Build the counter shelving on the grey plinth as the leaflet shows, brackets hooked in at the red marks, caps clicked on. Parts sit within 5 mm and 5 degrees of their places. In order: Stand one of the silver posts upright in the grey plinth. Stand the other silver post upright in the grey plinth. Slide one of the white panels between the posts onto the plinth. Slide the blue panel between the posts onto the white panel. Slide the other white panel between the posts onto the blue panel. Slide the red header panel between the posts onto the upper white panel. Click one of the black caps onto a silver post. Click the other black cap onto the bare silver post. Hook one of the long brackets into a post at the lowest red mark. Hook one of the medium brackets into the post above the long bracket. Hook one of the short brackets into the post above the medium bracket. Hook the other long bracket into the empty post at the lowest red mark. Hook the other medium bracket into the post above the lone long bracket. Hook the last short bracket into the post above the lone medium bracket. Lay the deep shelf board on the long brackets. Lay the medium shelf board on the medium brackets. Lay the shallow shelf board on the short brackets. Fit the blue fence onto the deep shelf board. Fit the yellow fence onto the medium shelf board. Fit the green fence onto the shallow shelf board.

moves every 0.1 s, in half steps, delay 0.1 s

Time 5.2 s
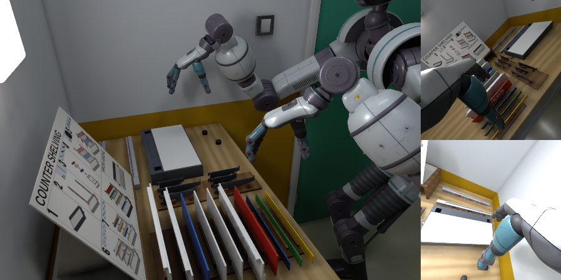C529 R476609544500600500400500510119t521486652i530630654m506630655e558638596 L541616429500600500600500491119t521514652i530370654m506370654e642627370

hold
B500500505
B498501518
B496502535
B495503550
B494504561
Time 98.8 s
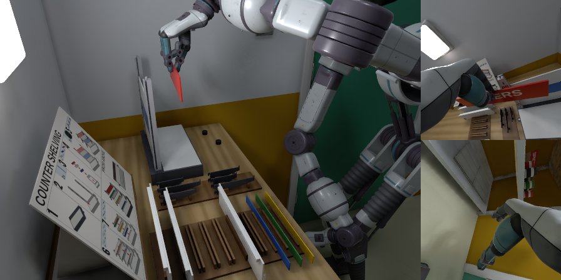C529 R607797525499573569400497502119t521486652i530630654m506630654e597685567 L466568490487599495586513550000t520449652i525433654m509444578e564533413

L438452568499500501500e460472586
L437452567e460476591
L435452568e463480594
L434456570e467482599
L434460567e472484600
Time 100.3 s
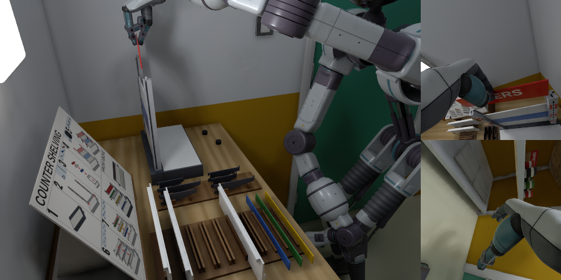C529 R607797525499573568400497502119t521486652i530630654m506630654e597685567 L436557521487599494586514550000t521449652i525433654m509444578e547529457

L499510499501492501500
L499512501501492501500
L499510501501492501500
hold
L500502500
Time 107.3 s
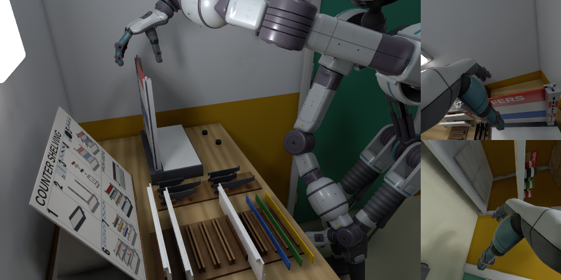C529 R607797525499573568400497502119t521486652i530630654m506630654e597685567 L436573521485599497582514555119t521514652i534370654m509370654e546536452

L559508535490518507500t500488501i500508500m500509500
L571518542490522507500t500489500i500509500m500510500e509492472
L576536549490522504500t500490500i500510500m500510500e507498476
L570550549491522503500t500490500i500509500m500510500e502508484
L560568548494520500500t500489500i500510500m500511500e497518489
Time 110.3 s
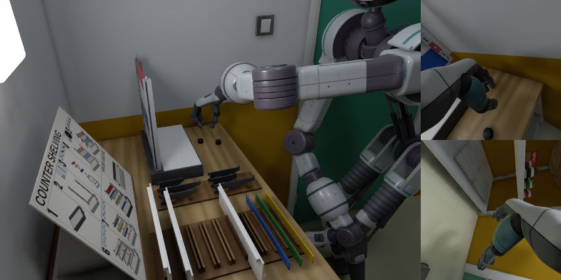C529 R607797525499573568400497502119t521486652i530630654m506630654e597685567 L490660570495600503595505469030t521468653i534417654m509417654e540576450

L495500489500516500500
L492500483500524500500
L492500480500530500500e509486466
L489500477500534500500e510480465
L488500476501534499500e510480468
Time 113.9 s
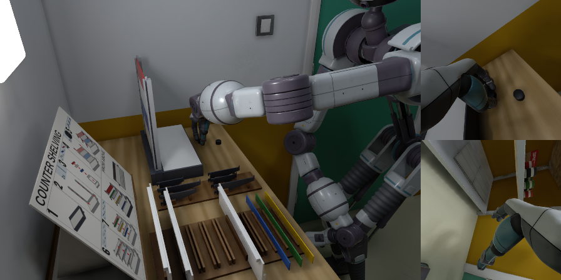C529 R607797525499573568400497502119t521486652i530630654m506630654e597685567 L483670553498600504534504406020t521463653i534422654m509423654e545578434

L499500501t500501500i500504500m500499500
Lt500497499i499500500m500501499
L500498500t501492498i499501499m500503498
Lt501488497i499503499m500505498
hold
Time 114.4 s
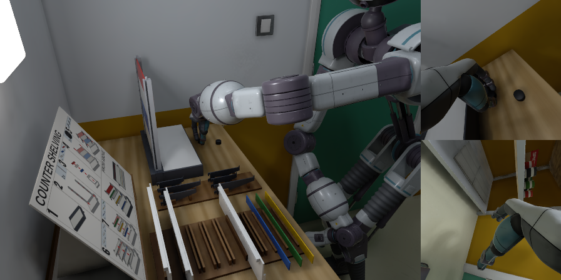C529 R607797525499573568400497502119t521486652i530630654m506630654e597685567 L483670553498600504534505406017t521461653i533424654m509423654e545578434

L500496500
L500478500
L500454500i499505498m500505498
L497426500500498500500e501450496
L490408501499494499500m500506498
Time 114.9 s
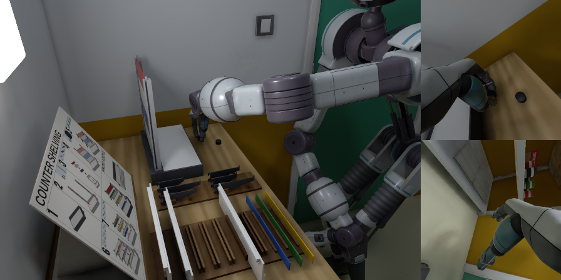C529 R607797525499573569400497502119t521486652i530630654m506630654e597684567 L483663553498600504534505406016t521461653i533424654m509423654e546573432

L476398504497486500500t501489497
L466404508496478501500e501420516
L456402509496474501500e500412528
L453402509496474501500e502416531
L452404508496474501500e502428534
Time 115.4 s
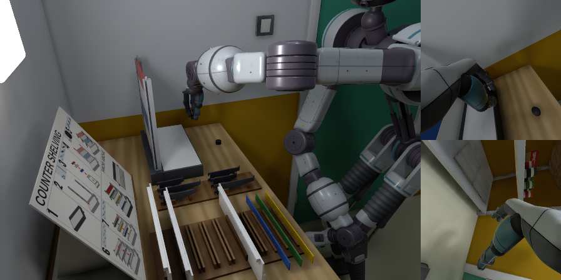C529 R607797525499573569400497502119t521486652i530630654m506630654e597685567 L475635554497600501550503413016t521461653i533424654m509424654e546552437

L452402508496474501500e507428535
L452404508497476500500e504440538
L452404508497478500500e507446535
L452402508497482500500e504452541
L453404506497484500500e504462538
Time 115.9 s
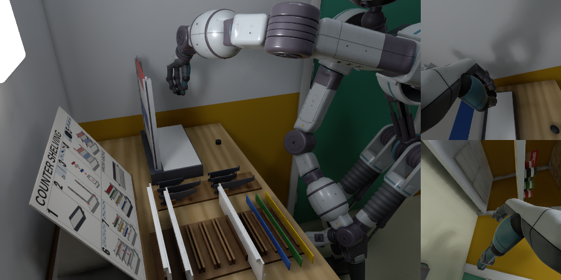C529 R607797525499573569400497502119t521486652i530630654m506630654e597685567 L461608556497600498568501427016t521461653i533424654m509424654e547536448

L452402505499484501500e505464537
L452404505500486500500e504466544
L448402503500486500500e502472548
L445408503500484500500e501478555
L433416503501482501500e499484565
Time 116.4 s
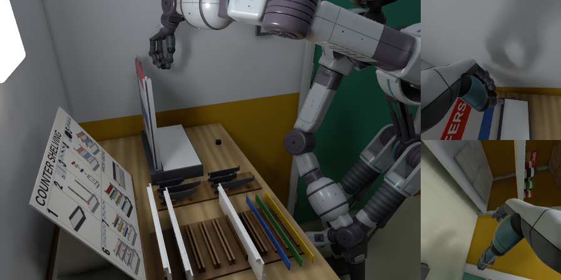C529 R607797525499573569400497502119t521486652i530630654m506630654e597685567 L448582557498600497578500437016t521461653i533424654m509424654e547528461

L422428500503480503500e495496575
L415442499506478506500e489514575
L418464496506480506500e483538572
L443502496504486504500e482546542
L473528498
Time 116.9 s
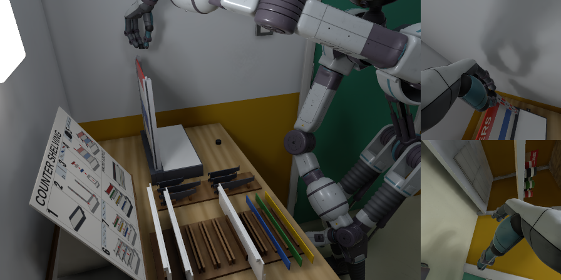C529 R607797525499573568400497502119t521486652i530630654m506630654e597684567 L428566557497600502588503452016t521461653i533424654m509424654e544534479

L490526498500498503500
hold
hold
L501500501499500501500
L500502500t500490497
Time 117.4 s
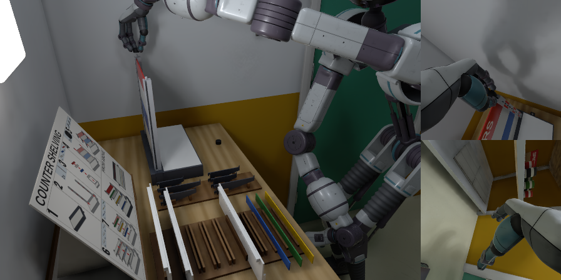C529 R607797525499573568400497502119t521486652i530630654m506630654e597684567 L426570556496600502589505454016t521461653i533424654m509424654e543536479

L500504497503500503500
L503508497507500504500
L503514497507500502500
L501520499504500501500e493522479
L499520501e495524483
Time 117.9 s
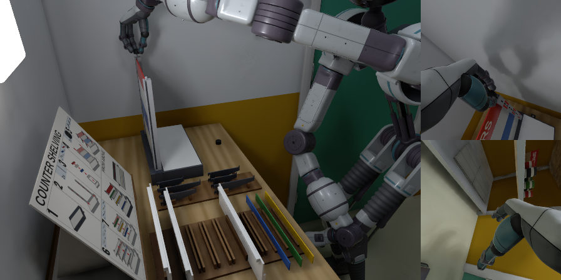C529 R607797525499573569400497502119t521486652i530630654m506630654e597684567 L426572556494600505589508454016t521461653i533424654m509424654e542538473

L499516501e496516493
L500506500e497510497
Le497506500
hold
hold
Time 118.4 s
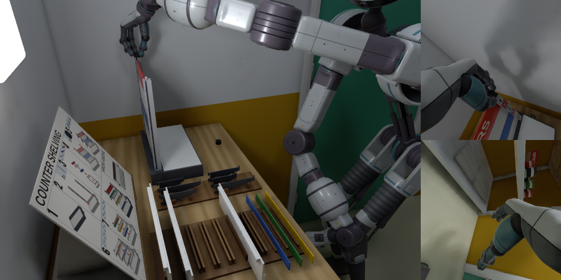C529 R607796525499573568400497502119t521486652i530630654m506630654e597685567 L426574556493600505589509454016t521461653i533424654m509424654e542540472

Lt500492498i500503499m499504498
L501500501t500497500i500501500m500501500
Lt500501500i500499500m501500500
L499500501m500499500
Lt500501500i500499500m500499500
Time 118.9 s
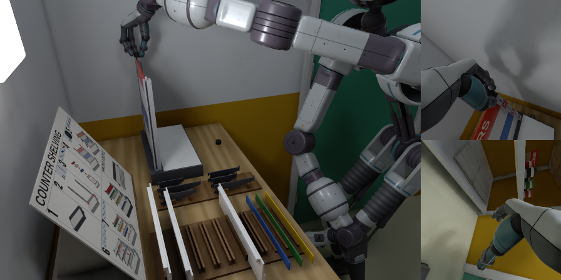C529 R607797525499573568400497502119t521486652i530630654m506630654e597685567 L426574556493600505589509454019t521462653i534423654m510423654e542540472

L500500500
L500490500
L501480499
L501476499
L503478497
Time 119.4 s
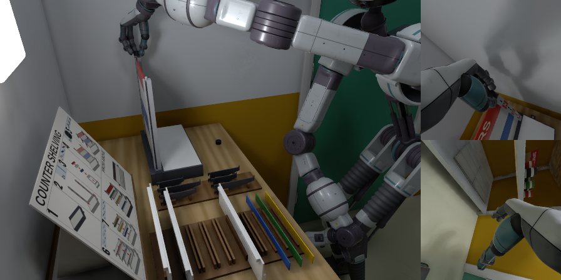C529 R607797525499573568400497502119t521486652i530630654m506630654e597685567 L426572556493600505589509454020t521463653i534422654m509422654e542539472

hold
Lt500499499
L499500499
hold
hold
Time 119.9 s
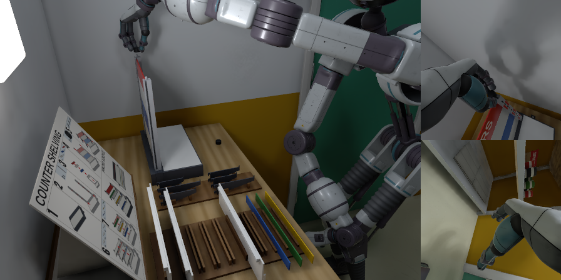C529 R607797525499573568400497502119t521486652i530630654m506630654e597685567 L426569556493600505589509454020t521463652i534422654m509422654e542538472

hold
hold
L501500501m500500499
hold
hold
hold
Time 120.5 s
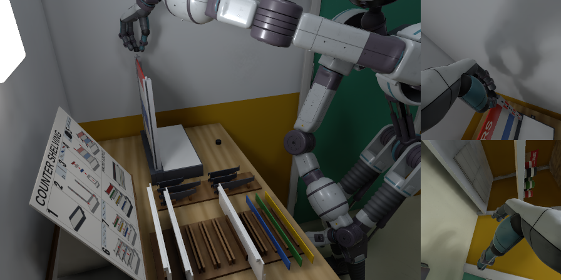C529 R607797525499573568400497502119t521486652i530630654m506630654e597685567 L427569556493600505589509454020t521463652i534422654m509422654e542538472

hold
L500502500t500503501i500503500m500502501
Li500504500m500503501
L500504500i500505500m500504501
Li500505500m500505500
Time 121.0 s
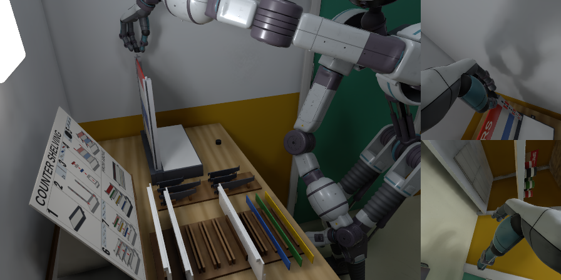C529 R607797525499573568400497502119t521486652i530630654m506630654e597685567 L427570556493600505589509454020t521465653i534426655m509424655e542538472

Li500505500m500506500
Lt500498500i500501500m500501500
Lt501492499i499501499m499501499
Lt501487498i499502499m499503498
Lt501486496i499505498m499505497
